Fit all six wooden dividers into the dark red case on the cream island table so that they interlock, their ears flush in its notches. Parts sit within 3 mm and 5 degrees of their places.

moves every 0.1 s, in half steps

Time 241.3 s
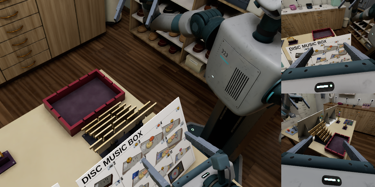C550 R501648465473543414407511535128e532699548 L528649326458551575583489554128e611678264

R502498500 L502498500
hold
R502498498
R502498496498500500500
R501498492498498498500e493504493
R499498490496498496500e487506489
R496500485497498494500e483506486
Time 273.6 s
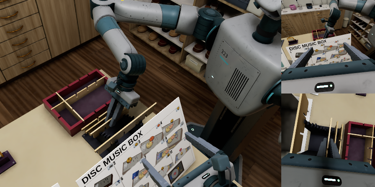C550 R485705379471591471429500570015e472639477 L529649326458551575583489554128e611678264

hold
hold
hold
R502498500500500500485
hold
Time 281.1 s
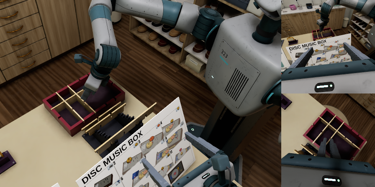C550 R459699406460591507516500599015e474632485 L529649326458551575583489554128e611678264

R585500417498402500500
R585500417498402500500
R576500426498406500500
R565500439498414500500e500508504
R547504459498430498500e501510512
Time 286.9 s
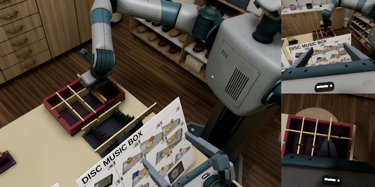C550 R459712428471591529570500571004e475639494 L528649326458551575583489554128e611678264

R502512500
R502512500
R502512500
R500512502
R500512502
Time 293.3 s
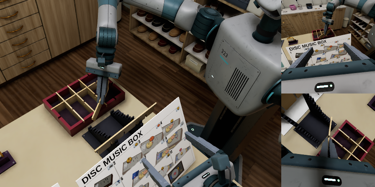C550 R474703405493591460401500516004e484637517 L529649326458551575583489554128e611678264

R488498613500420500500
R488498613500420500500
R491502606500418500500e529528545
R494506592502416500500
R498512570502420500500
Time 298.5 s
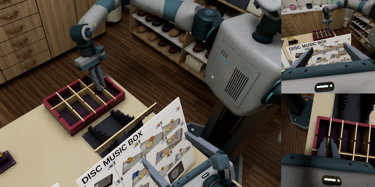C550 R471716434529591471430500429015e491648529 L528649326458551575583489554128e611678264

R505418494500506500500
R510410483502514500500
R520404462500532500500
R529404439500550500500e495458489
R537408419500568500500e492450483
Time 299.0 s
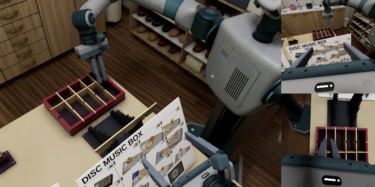C550 R473697428524591467419500441015e491641529 L528649326458551575583489554128e611678264

R542414408500578498500e485446470
R547424402498580498500
R547438402498580498500
R547450402498580500500
R544466404498580500500
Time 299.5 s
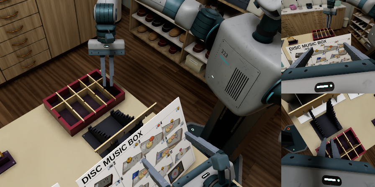C550 R482682408502592460400500496015e486629519 L528649326458551575583489554128e611678264

R546480406498578500500
R546490406498578500500e462440369
R549494403498578500500e467434344
R551496399498576500500
R558496394498564500500
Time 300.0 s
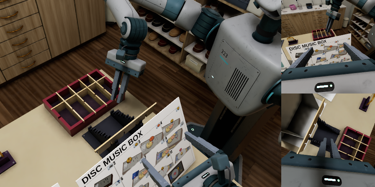C550 R492680387479592466414500552015e478616490 L528649326458551575583489554128e611678264

R557496396498550500500
R552498407498530500500e506468350
R544500424
R531502451
R519510472500502500500
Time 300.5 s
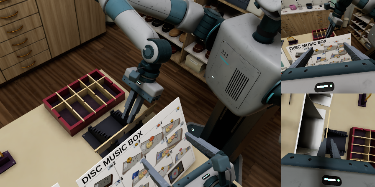C550 R502680367472591471429500570015e478609459 L529649326458551575584489554128e611678264

R509524489
R502536498
R502542502
R502538502
R502528502
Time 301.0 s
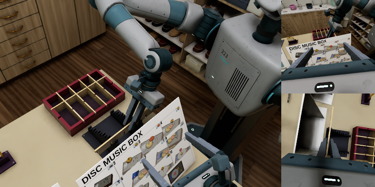C550 R503687365472592471429500570015e477613455 L529649326458551575583489554128e611678264

R502518502
hold
hold
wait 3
R500498504
hold
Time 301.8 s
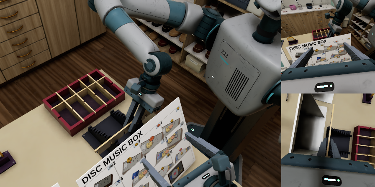C550 R503690365472591471429500570015e477615455 L529649326458551575583489554128e611678264

R499498506
hold
hold
hold
R502500502498500500485
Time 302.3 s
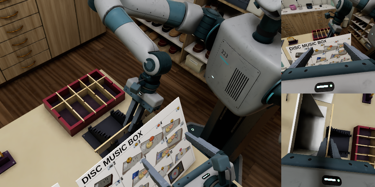C550 R503690366472591471429500570015e477615456 L529649326458551575583489554128e611678264

hold
hold
hold
R500496502
R500490502
R500482502
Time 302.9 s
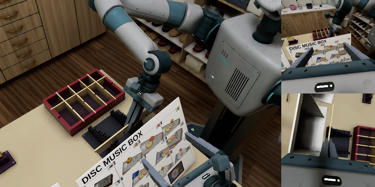C550 R503689366472591471429501570004e476615456 L529649326458551575583489554128e611678264

R502470502e508478501
R500464504
R493470513
R481480524500500500500
R463492544
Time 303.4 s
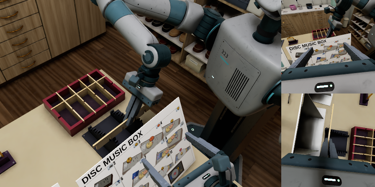C550 R501684368472591471429500570004e477611459 L529649326458551575583489554128e611678264

R447496561
R429500581e494522612
R418504594e498528629
R410516603e503540639
R408534605e510548636
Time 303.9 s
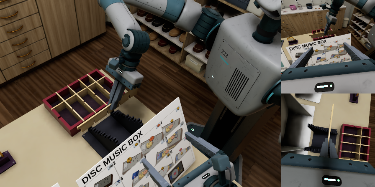C550 R484685386472591470429501570004e477616483 L529649326458551575583489554128e611678264

R408556605
R408570605
R410576603
R415572599e530560600
R427562585e529544584
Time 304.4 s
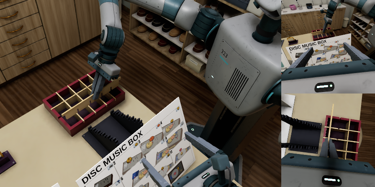C550 R465700408472591471429501570004e481630510 L528649326458551575583489554128e611678264

R440548568
R463534546
R477520528
R491510513
hold
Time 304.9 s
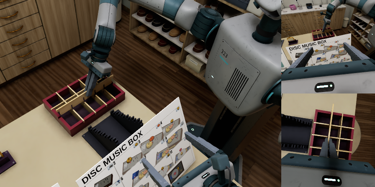C550 R458707416472591471429501570004e485635520 L528649326458551575583489554128e611678264

hold
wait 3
R504498498
R504496496
hold
hold
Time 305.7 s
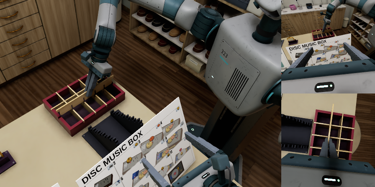C550 R458707415472591471429500570004e485635519 L528649326458551575583489554128e611678264

R502498500
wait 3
R502504502
R502508502
R502512502502500500500
R502512500
R502512500
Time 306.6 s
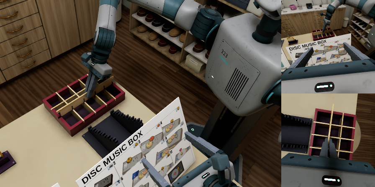C550 R458709416472592471429500570004e485636519 L528649326458551575583489554128e611678264

R502512500
R500512502
R500512502
R502512502
R502512500
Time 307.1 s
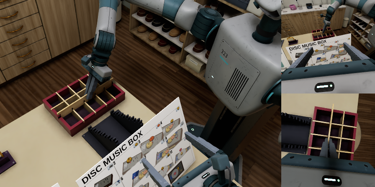C550 R458712416472592472429500570004e485637519 L528649326458551575583489554128e611678264

R502512500
R502512500
R502512500
R502512500
R502512500
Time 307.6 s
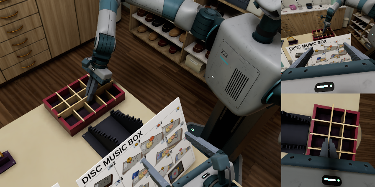C550 R458715415472592472429500570004e484639518 L528649326458551575583489554128e611678264

R502512500
R502512502
R502512502
R502512502
R502512500e497502494
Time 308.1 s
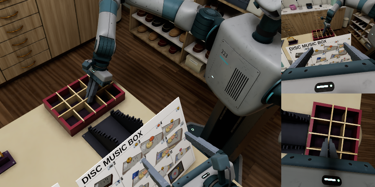C550 R458718416472592472429500570004e484640518 L528649326458551575583489554128e611678264

R502512500e497500494
R502510500
hold
hold
R502502502500500500500
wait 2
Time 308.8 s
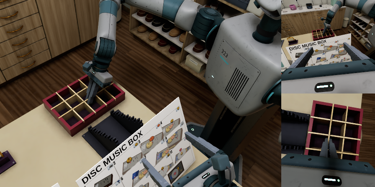C550 R458720415471591471429500570004e484640518 L529649326458551575583489554128e611678264

R502502502500500500540
R502500500500500500540
R502498500500500500540
R502492500500500500514
R502486500
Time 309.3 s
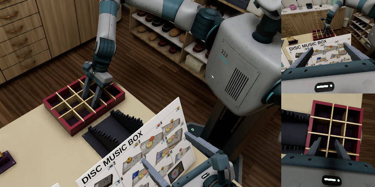C550 R458720415472591471429500570056e484640518 L528649326458551575583489554128e611678264

R502476502
R502454500
R502434500
R504414500
R506400503e507454507
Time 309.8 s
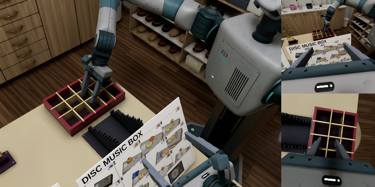C550 R458709415471591471429500570056e485637519 L528649326458551575583489554128e611678264

R517394508
R531392511
R544400519
R550412521
R544434519
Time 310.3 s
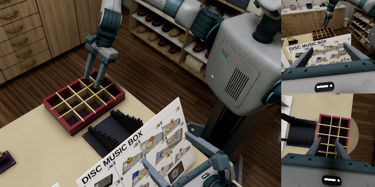C550 R464688418471591471429500570056e488628523 L529649326458551575583489554128e611678264

R533456514
R517478508
hold
hold
hold
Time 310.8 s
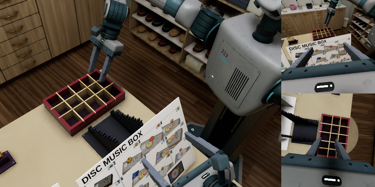C550 R468682420471591471429500570056e490626524 L528649326458551575583489554128e611678264

hold
hold
hold
hold
hold
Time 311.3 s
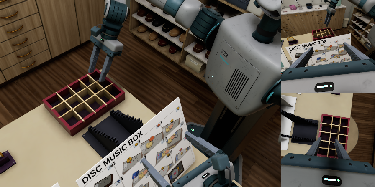C550 R468682420472591471429500570056e490626524 L528649326458551575583489554128e611678264

hold
hold
hold
hold
hold
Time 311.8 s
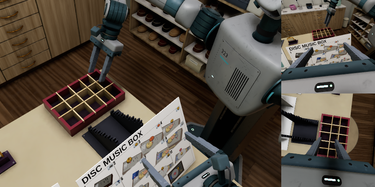C550 R468682420472591471429500570056e490626524 L528649326458551575583489554128e611678264

done
